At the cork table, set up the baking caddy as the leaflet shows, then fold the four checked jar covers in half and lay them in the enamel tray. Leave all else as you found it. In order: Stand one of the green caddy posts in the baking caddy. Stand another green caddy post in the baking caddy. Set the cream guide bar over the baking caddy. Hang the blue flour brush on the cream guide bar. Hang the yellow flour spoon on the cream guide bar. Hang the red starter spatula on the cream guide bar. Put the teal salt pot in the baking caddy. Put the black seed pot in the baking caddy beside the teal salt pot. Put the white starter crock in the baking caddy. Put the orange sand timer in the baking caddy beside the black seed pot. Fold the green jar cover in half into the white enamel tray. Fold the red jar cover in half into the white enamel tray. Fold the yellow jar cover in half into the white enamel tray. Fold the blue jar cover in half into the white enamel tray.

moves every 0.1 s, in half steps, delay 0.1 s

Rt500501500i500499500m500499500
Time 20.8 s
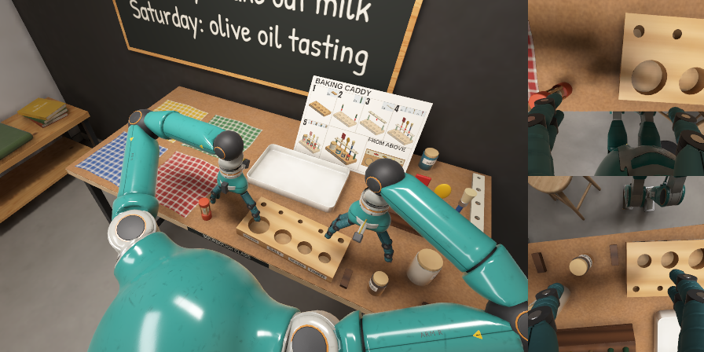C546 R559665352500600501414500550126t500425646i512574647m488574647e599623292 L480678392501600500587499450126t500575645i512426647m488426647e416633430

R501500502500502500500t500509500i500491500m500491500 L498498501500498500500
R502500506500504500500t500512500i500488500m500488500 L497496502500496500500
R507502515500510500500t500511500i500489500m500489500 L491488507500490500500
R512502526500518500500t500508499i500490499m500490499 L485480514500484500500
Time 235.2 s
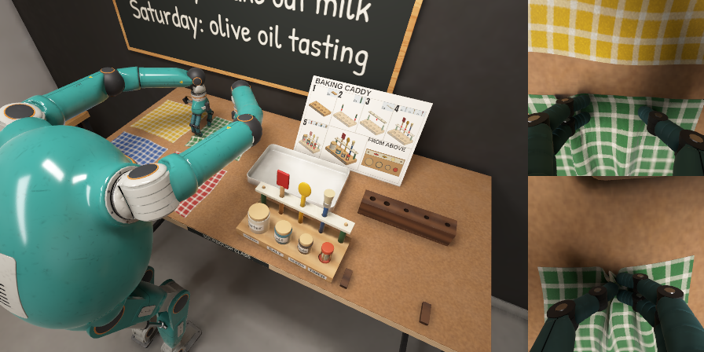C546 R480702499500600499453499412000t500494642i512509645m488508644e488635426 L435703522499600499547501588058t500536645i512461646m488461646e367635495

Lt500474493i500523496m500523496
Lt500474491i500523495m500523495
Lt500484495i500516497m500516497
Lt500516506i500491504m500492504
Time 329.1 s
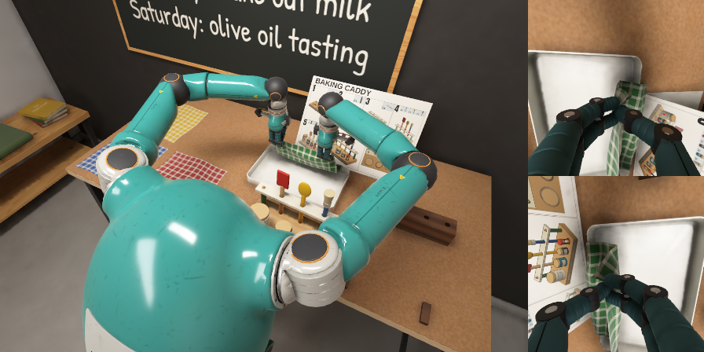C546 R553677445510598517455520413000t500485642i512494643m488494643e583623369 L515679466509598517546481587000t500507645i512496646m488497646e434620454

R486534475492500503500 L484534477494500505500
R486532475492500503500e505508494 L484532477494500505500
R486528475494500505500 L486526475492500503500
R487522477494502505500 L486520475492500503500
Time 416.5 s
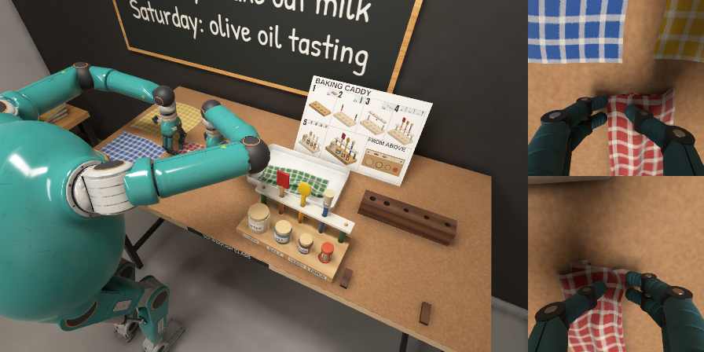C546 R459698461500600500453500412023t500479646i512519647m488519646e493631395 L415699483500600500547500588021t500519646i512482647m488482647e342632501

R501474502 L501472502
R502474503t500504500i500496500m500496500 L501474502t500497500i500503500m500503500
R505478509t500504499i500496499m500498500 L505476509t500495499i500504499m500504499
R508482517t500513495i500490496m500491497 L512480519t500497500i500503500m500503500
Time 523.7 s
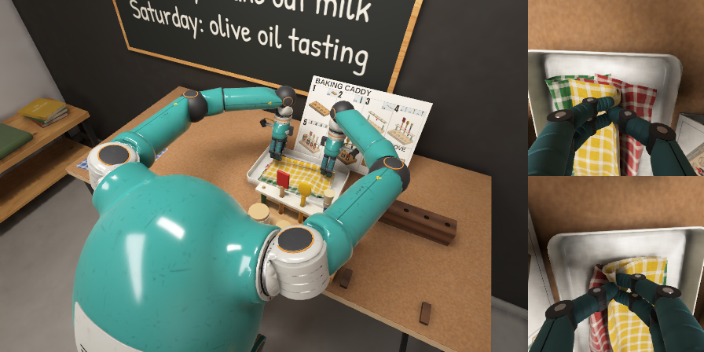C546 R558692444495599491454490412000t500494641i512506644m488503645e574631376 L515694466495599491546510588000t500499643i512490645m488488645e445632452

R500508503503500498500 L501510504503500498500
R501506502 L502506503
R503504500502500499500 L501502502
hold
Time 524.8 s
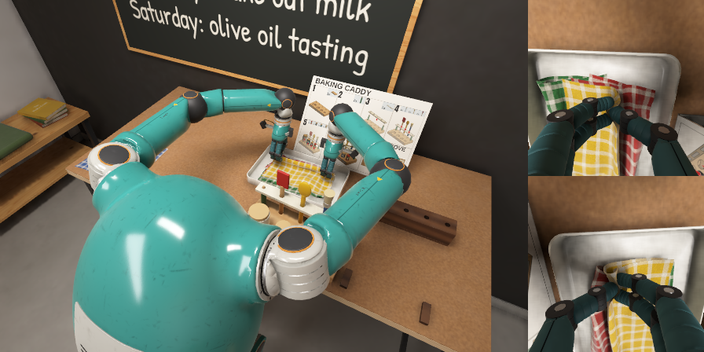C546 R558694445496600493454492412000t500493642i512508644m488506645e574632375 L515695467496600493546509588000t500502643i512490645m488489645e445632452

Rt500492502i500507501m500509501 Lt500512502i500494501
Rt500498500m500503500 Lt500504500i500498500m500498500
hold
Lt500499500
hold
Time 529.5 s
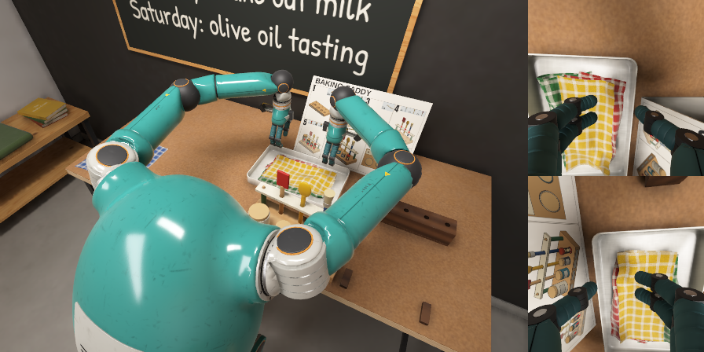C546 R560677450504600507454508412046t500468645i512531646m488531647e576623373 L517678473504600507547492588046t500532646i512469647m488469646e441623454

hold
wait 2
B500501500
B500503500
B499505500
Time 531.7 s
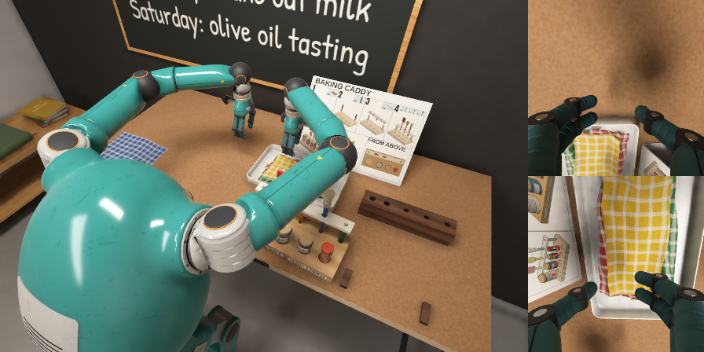C546 R523677463504600507454509412046t500468645i512531646m488531647e538623388 L480678486504600507546492588046t500532646i512469647m488469646e402623468

B494538500
B494538500
B494539500
B494539500
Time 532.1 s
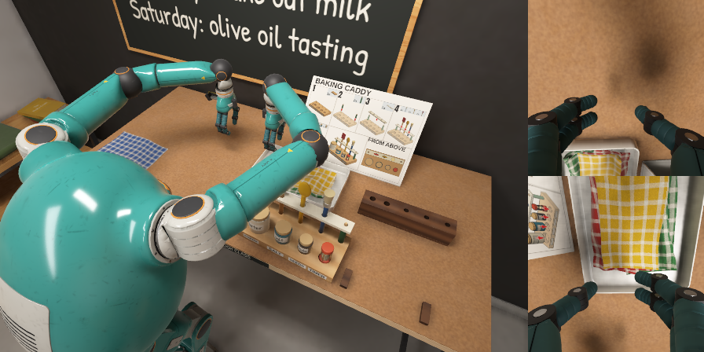C546 R507677469504600507454508412046t500468645i512531646m488531647e522623394 L464678492504600507546492588046t500532646i512469647m488469646e386623474

B494540500
B494540500
B494540500
B494540500
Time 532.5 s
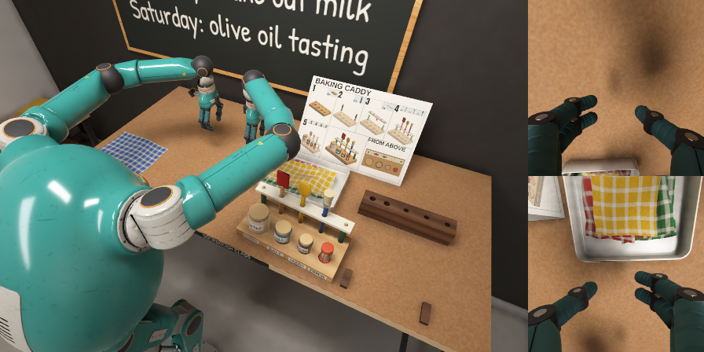C546 R491677475504600507454508412046t500468645i512531646m488531647e505623400 L448678499504600507546492588046t500532646i512469647m488469646e370623480

B494539500
B494538500
B494537500
B494536500
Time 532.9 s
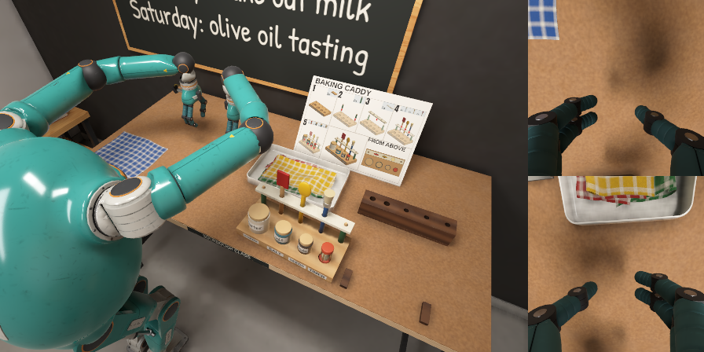C546 R475677482504600507454508412046t500468645i512531646m488531647e489623406 L431678505504600507546492588046t500532646i512469647m488469646e354623486

B494535500
B495534500
B495533500
B495531500
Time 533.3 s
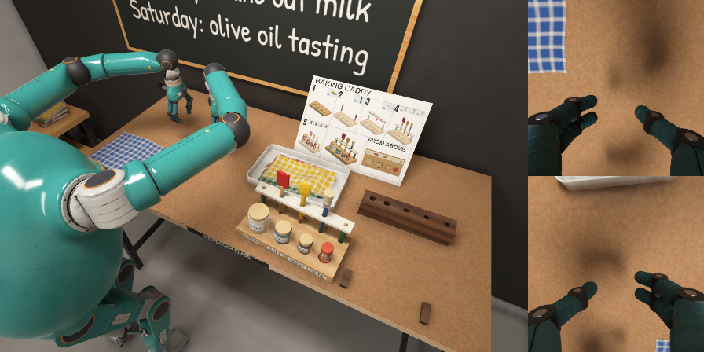C546 R460677487504600507454509412046t500468645i512531646m488531647e475623411 L417678510504600507546492588046t500532646i512469647m488469646e339623492

B495529500
B496526500
B496525500
B496523500
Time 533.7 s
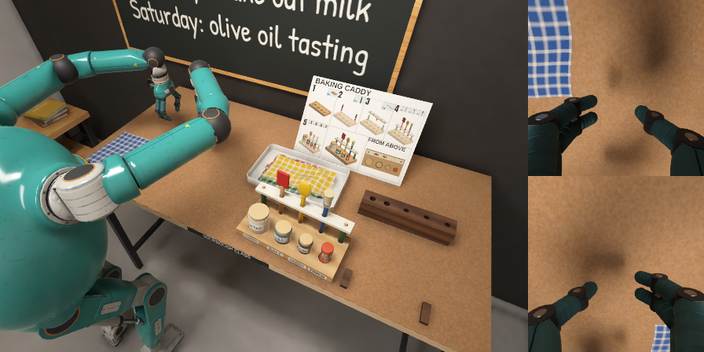C546 R448677491504600507454509412046t500468645i512531646m488531647e464623416 L405678515504600507546492588046t500532646i512469647m488469646e328623496

B497521500
B497519500
B497516500
B498513500
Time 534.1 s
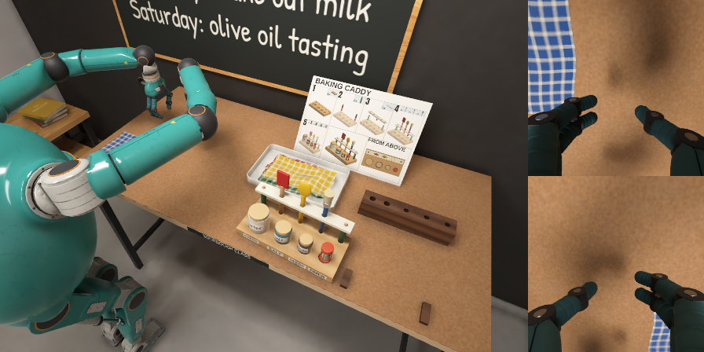C546 R440677495504600507454508412046t500468645i512531646m488531647e456623418 L397678518504600507546492588046t500532646i512469647m488469646e320623499

B499511500
B499509499
B499506500
B499503500
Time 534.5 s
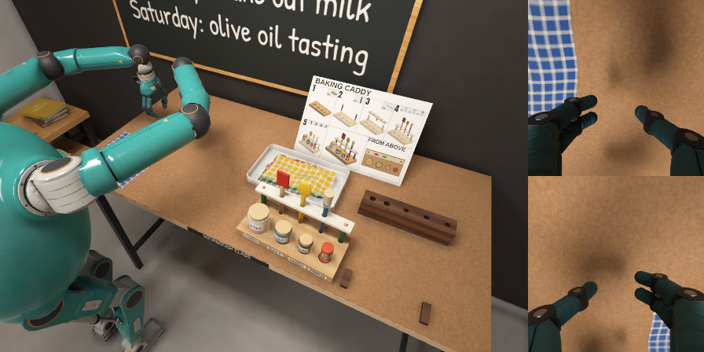C546 R436677496504600507453508412046t500468645i512531646m488531647e452623420 L393678520504600507547492588046t500532646i512469647m488469646e316623500

L502500499
hold
hold
hold
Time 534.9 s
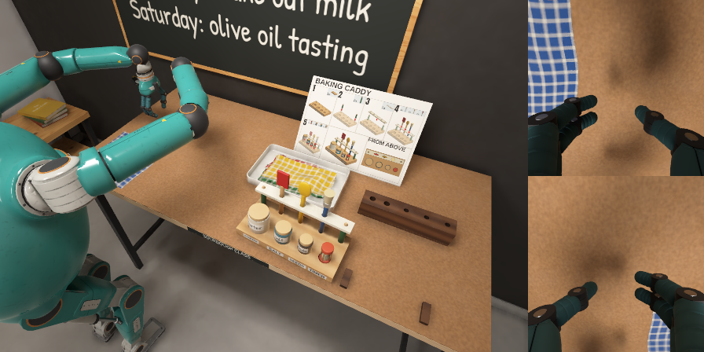C546 R436677496504600507453508412046t500468645i512531646m488531647e452623420 L392678519504600507547492588046t500532646i512469647m488469646e316623500

hold
hold
R495500496 L495500496
R487502493 L487502493
R471506485498500501500 L469506483498500501500
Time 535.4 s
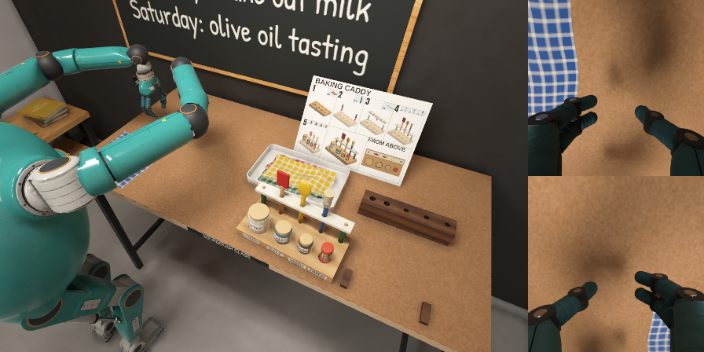C546 R435677496504600507453509412046t500468645i512531646m488531647e452623419 L391678519504600507547492588046t500532646i512469647m488469646e315623501

R455508474 L455508474
R443508466498500501500 L443508468498500501500
R436508463498500501500 L435510465
R435510465497500502500 L433512463496500501500
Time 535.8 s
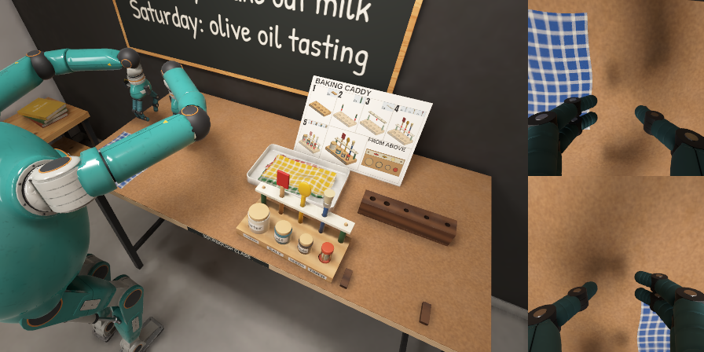C546 R424679490504600507453508412046t500468645i512531646m488531647e453624418 L381680513503600507547493588046t500532646i512469647m488469646e302624504

R435510465 L433510463
R436510463497500502500e496500505 L436510463497500502500
R436510463497500502500e493498508 L436510463497500502500
R436510463497500502500 L436510463497500502500
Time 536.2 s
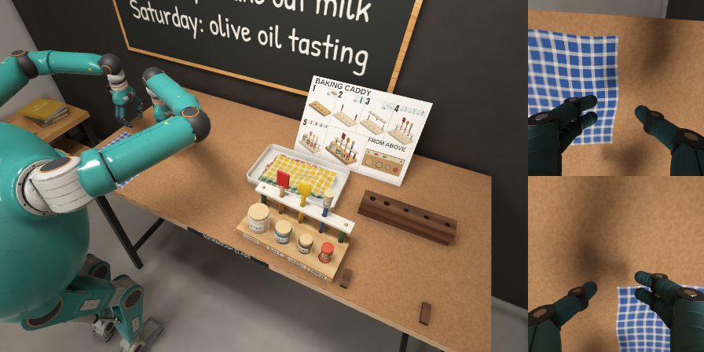C546 R410682482503600505453506412046t500468645i512531646m488531647e452625419 L367682505503600505547494588046t500532646i512469647m488469646e288624505

R436510463497500502500 L435510465497500502500
R436512463 L435512465497500502500
R436512463497500502500 L436510463497500502500
R441512467 L441512467497500502500
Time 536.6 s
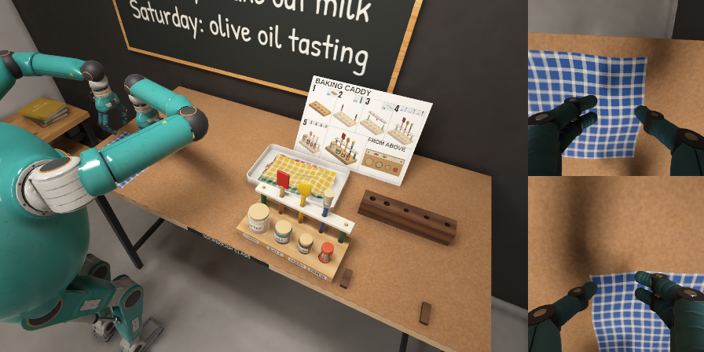C546 R396684474502600503453504412046t500468645i512531646m488531647e450627422 L352685497502600503547496588046t500532646i512469647m488469646e275624504

R451514472497500502500 L451514472
R464516480 L464516480
R472518484 L472518486498500501500
R479516489498500501500 L479516489
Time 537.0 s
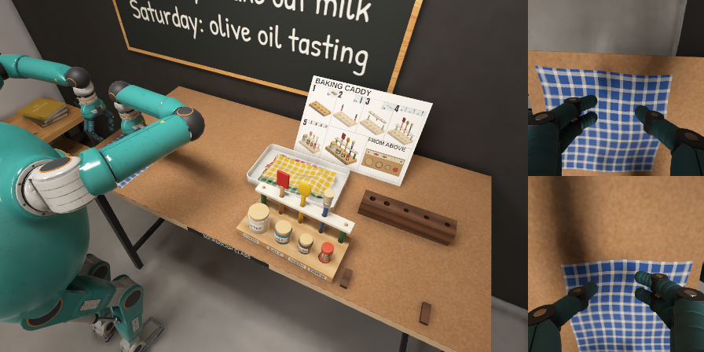C546 R387687468501600502453502412046t500468645i512531646m488531647e447629425 L343688492501600502547498588046t500532646i512469647m488469646e267624502

R481514492 L481514489497500500500
R488510494 L487510493
R494506495 L493506498498500501500
hold
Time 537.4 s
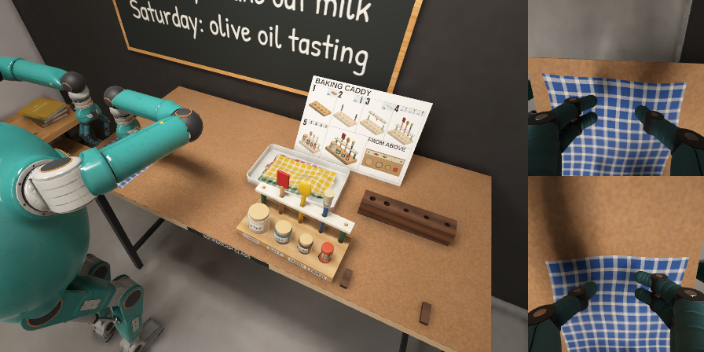C546 R383690466500600501453501412046t500468645i512531646m488531647e446631426 L339691490501600501547499588046t500532646i512469647m488469646e265625501

hold
hold
R500502500 L500502500
R501506502 L500506500
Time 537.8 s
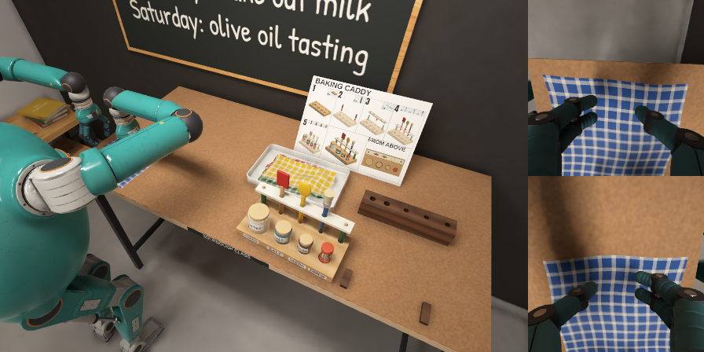C546 R383690466500600501453501412046t500468645i512531646m488531647e446631426 L339691490501600501547499588046t500532646i512469647m488469646e265625501

R501514502 L498514501
R501520502 L500522503
R501524502 L500526503
R503524500 L501528502e501506502
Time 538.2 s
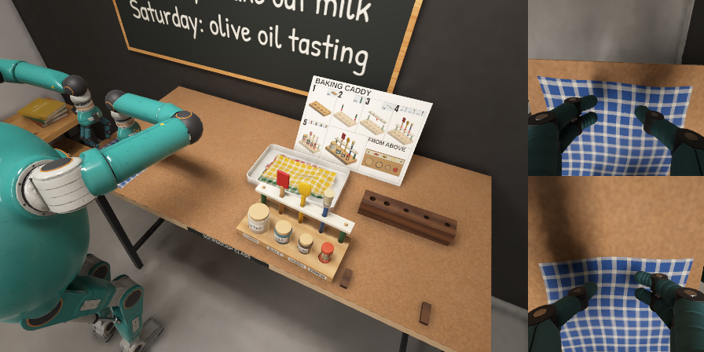C546 R383694467500600501453501412046t500468645i512531646m488531647e446633426 L339695490500600501547499588046t500532646i512469647m488469646e265627501

R502524499 L500528500
R502524499e498506501 L500524500
R501520502 L498520501
R501514502 L500516503
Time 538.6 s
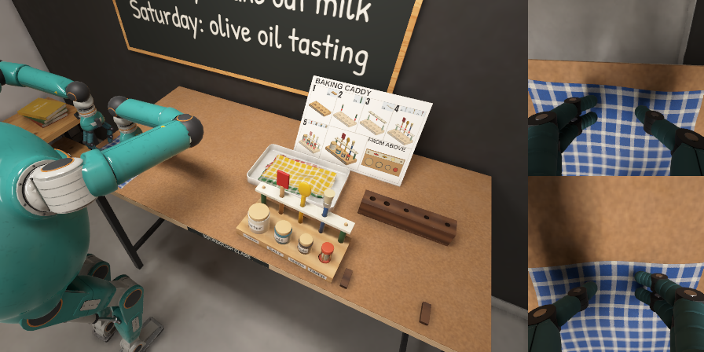C546 R384699467500600501453501412046t500468645i512531646m488531647e446635426 L339701490500600501547499588046t500532646i512469647m488469646e265629502

R500510500498500501500 L500512500
R500510500 L500512500
R500510500 L500510500
R500510500 L500510500
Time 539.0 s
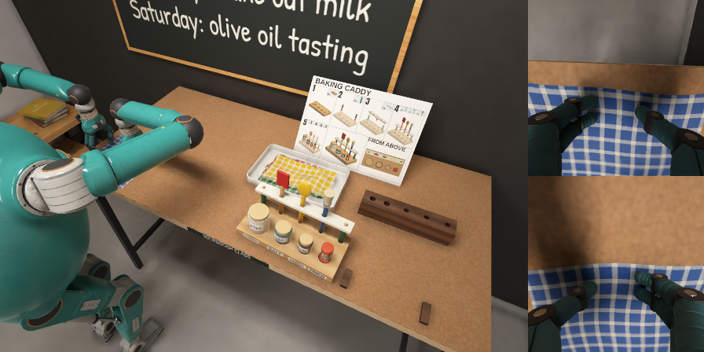C546 R384702467500600500453500412046t500468645i512531646m488531647e445637426 L339703491500600501547499588046t500532646i512469646m488469646e266631502

R500506500
R500504500 L500508500
Lm500500501
hold
Li500500501
hold
Lm500499501
R500506500i500501501 Lt500499500
R500508500t500500501 Lt500496500i500504501m500504501
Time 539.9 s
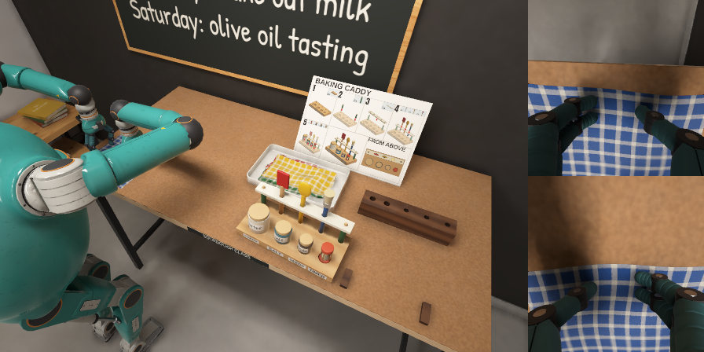C546 R384702467500600500453500412046t500468645i512531646m488531646e445637426 L339703491500600500547500588046t500532646i512469646m488469647e266631502

R500510500 Lt500495500i500505500m500505500
L500508500502500499500t500495500m500505500
Lt500495500i500505500m500506500
Lt500495500
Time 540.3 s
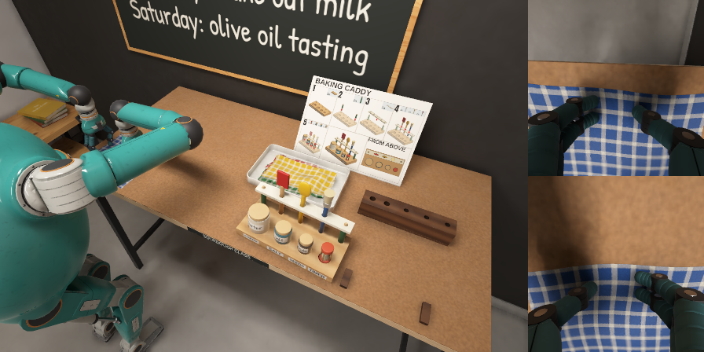C546 R384702467500600501453501412046t500468646i512531646m488531646e445637426 L339703490500600500547500588039t500528646i512472646m488472647e266631502

Lt500495500i500505500m500501500
Lt500495500
Lt500494500i500501500
Li500501500
Ri500501501 Lt500494500i500501500m500501500
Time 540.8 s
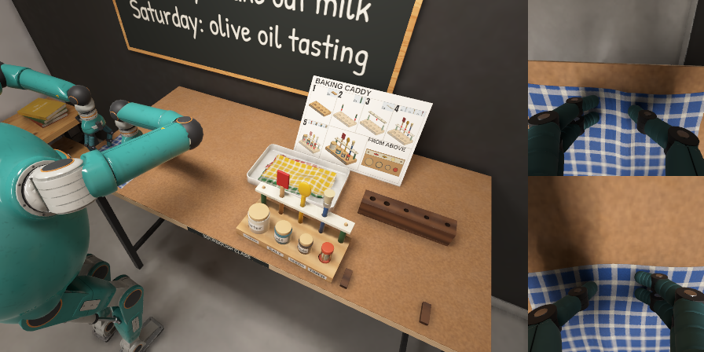C546 R384702467500600501453501412046t500468646i512531646m488531646e445637426 L339703490500600501547499588035t500522646i512470647m488471647e266631502

R500510500500500500500 Lt500494498i500505499m500505499
Rt500499500 Lt500483493i500514497m500514497
Lt500473486i500523493m500522493
Lt500475487i500524493m500524493
Lt500483491i500519494m500517494
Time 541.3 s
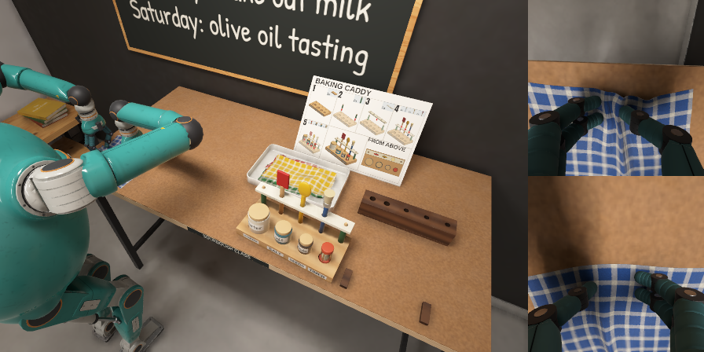C546 R384702467500600501453501412046t500468646i512531646m488531646e445637426 L339703490500600501547499588010t500507640i512478644m488482644e266631502

Lt500488495i500514496m500513496
Rt500504500i500497501m500496500
Rt500505500i500495500m500495500 Lt500487494i500515495m500514495
Lt500486493i500516494m500515494
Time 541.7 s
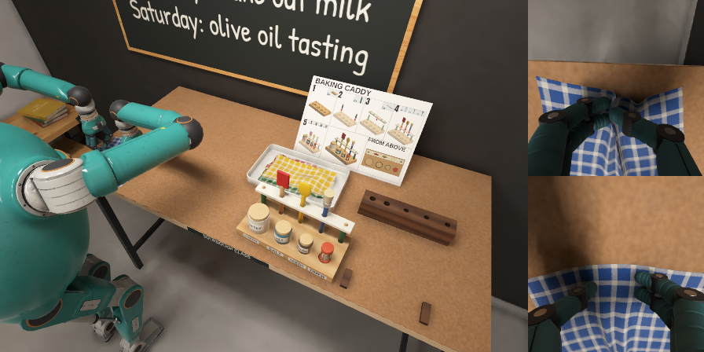C546 R384702467500600501453501412045t500468646i512531646m488529646e445637426 L339704490501600501547499588000t500501639i512485644m488486644e266631502

Rt500506500i500499500m500495500 Lm500516494
Rt500501500m500496500 Lt500486492i500517494
Ri500499500m500495500 Lm500517493
Ri500500501m500496500 Lt500485492
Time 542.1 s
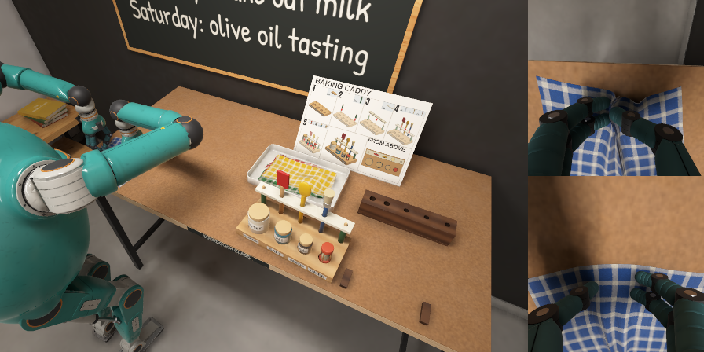C546 R384702467500600501453501412041t500469646i512531646m488524646e445637426 L339704490501600501547499588000t500501639i512485644m488486645e266631502

Rm500496500 Li500518493
Rm500496500
Rm500496500 Lm500518492
Rm500496500 Lt500484491
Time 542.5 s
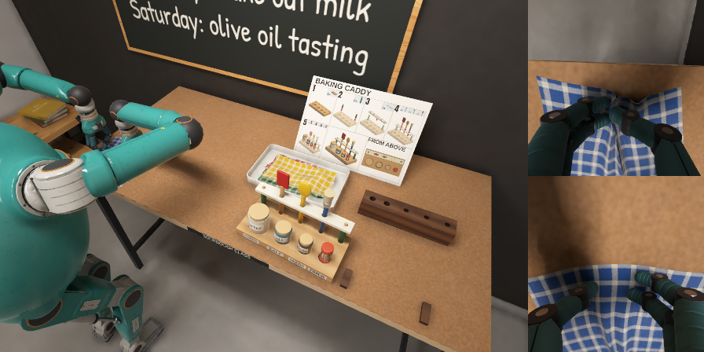C546 R384702467500600501453501412039t500469646i512531646m488519646e445637426 L339703490501600501547499588000t500501640i512485645m488486645e266631502

Rm500496500
Rm500495500 Li500519493
hold
Rm500495500 Lm500519492
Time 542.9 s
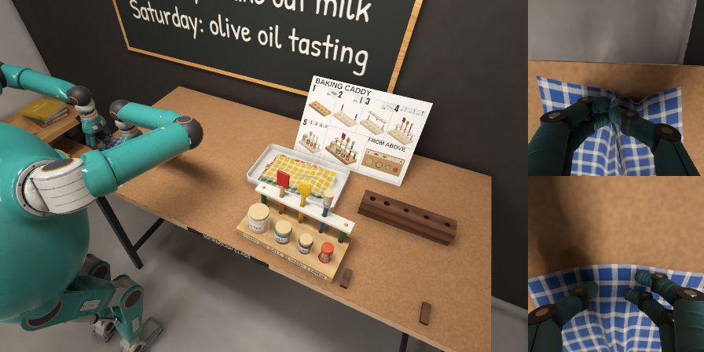C546 R384702467500600501453501412037t500469646i512531646m488515646e445637426 L339703490501600501547499588000t500500640i512484645m488486645e266631502

Rm500495500 Li500520492
Rm500495500
Rm500495500
Rm500495500 L500506503
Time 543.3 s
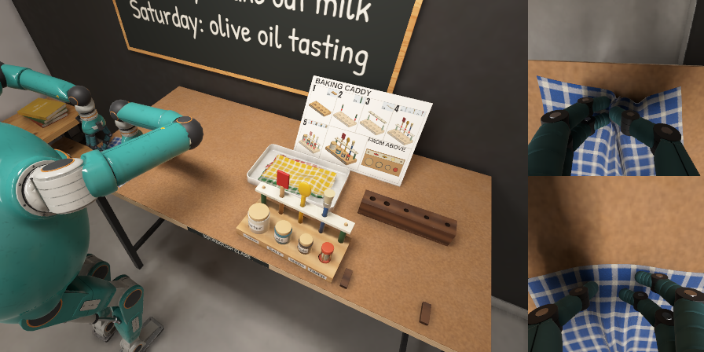C546 R384702467500600501453501412034t500469646i512531646m488509647e445637426 L339703490501600501547499588000t500501640i512485645m488486645e266631502

Rm500495500
Rm500495500
Rm500494500
Rt500502499i500499500m500498499
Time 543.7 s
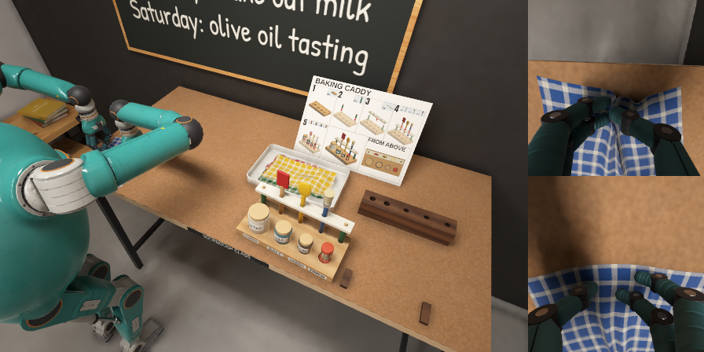C546 R384702466500600501453501412032t500469646i512530647m488506647e445637426 L339703490501600501547499588000t500501640i512485645m488486645e266631502

Rt500514496i500491498m500491495
Rt500525492i500483495m500483491
Rt500529488i500476493m500479488
Rt500521490i500477493m500484491
